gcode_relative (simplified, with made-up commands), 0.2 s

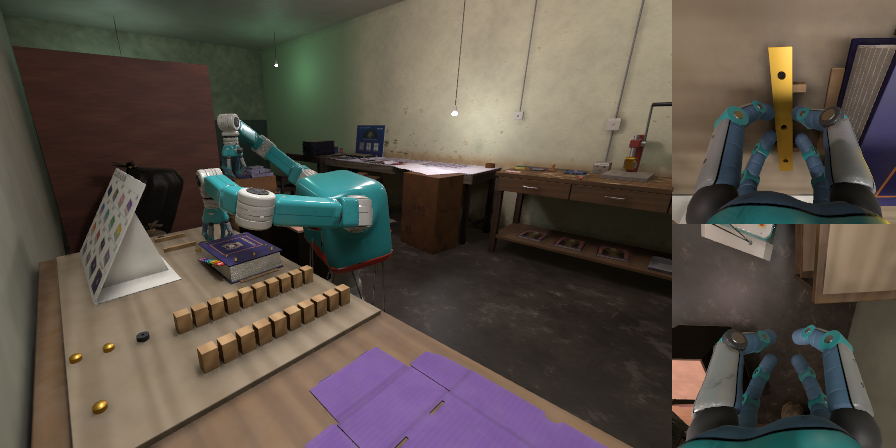R 389 -291 203, -1 0 -100, 89 -46 0, 28, tips 0 -21 123, 21 0 123, 0 21 124, -21 0 123. L 479 62 31, -1 -1 -100, -91 42 0, 27, tips 0 20 123, 22 0 123, 0 -21 123, -27 0 123. Base. Camera 452 1148 410, -32 -90 -30, -94 34 -1

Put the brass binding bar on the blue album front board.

T1 G91 G1 X0.0 Y0.0 Z0.0 A0.0 B0.0 C0.0 S28.2
T2 G91 G1 X0.0 Y0.0 Z0.0 A0.0 B0.0 C0.0 S23.6
T2 M100 (thumb) 0.0 4.6 0.1
T2 M100 (index) 3.6 0.0 0.3
T2 M100 (middle) 0.0 2.9 0.1
